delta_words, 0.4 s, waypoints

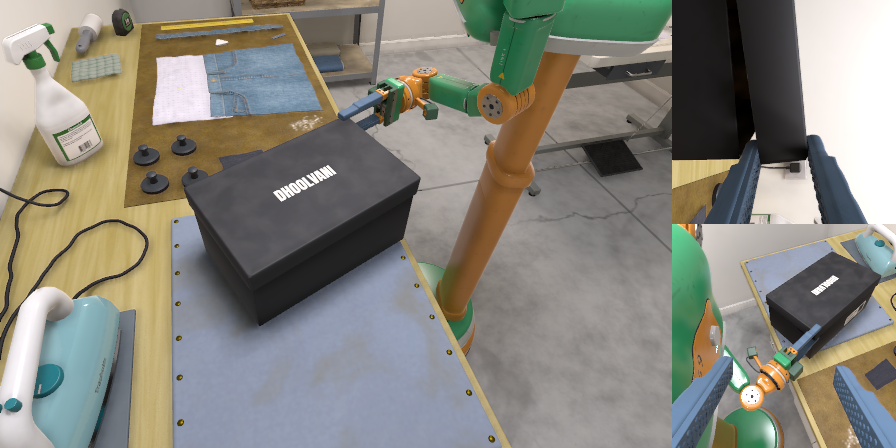R 134 118 881, -7 68 -73, -98 8 17, 80. L 30 434 657, -75 4 -66, 1 -100 -6, 35. Camera 583, 2 73 68, 100 -3 0

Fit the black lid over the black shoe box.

R right 0 tipaway 0 L up 1 away 9 tipright 1 close 10
